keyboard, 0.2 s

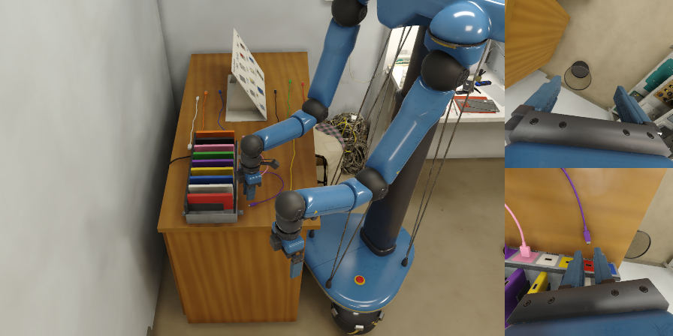R -28 1098 1043, -6 100 -2, 38 0 -92, 21. L 80 987 685, 0 100 0, 42 0 -91, 94. Base. Camera 1915, -1 68 73, 100 1 0

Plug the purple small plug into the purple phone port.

R> d1 f26
